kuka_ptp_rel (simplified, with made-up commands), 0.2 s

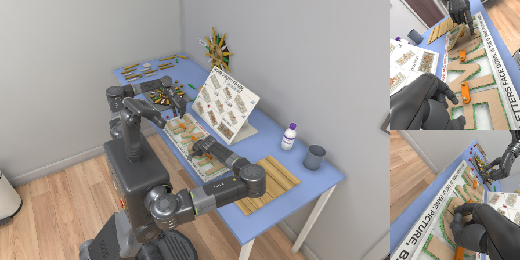R joints 100 15 -104 109 71 -40 10, 383 115 44, 25 1 -97, -1 100 1, 0, tips 33 78 94, 28 110 121, 5 40 64, -10 38 59, -22 38 55. L joints 99 81 -97 83 126 -75 -71, 421 454 76, 0 0 -100, -37 93 0, 13, tips 15 -26 124, 16 -64 125, 6 -44 74, -10 -41 66, -21 -39 60. Torso joints 279. Base. Camera -142 -688 1068, 39 65 -66, 86 -51 0

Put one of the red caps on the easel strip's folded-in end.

L: PTP_REL {A1 -1.24, A2 2.23, A3 1.07, A4 -4.91, A5 0.68, A6 -1.82, A7 -3.11}
L: GRIP(14.8)
